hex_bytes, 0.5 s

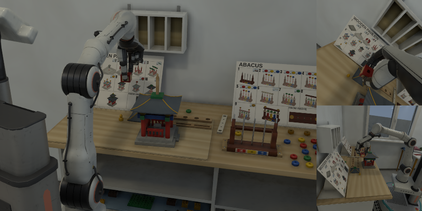R -142 498 1534, 0 100 1, 10 -1 99, 39, tips 22 35 176, 33 96 178, 9 96 178, -14 61 79, -31 60 72. Base. Camera 751, 0 39 92, 100 -1 0

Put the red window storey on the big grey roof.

4505044CB80E7F582AD1A800800800800800800800800800800800800800800800800800800
